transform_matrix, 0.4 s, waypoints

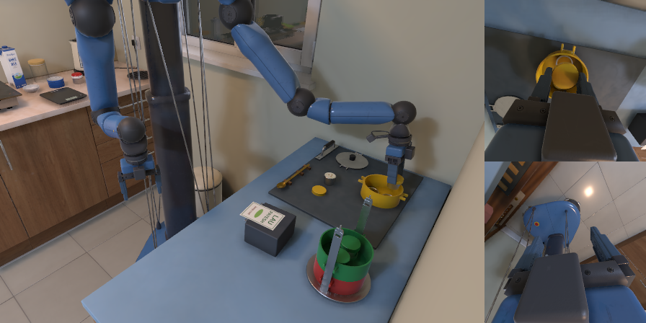R 270 -170 79, 0 0 -100, 0 -100 0, 94. L 515 637 114, 15 8 -99, 46 -89 0, 50. Base. Camera 1140 -186 716, -78 32 -53, 37 93 3
right matrix: 1.000 0.000 0.001 0.270 0.000 -1.000 0.000 -0.170 0.001 0.000 -1.000 0.079; gripper: 0.094
left matrix: 0.874 0.461 0.153 0.515 0.454 -0.888 0.076 0.637 0.171 0.003 -0.985 0.114; gripper: 0.050
base: 0.000 0.000 0.000

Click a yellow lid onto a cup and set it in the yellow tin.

left matrix: 0.874 0.460 0.154 0.514 0.454 -0.888 0.078 0.637 0.173 0.002 -0.985 0.071; gripper: 0.041
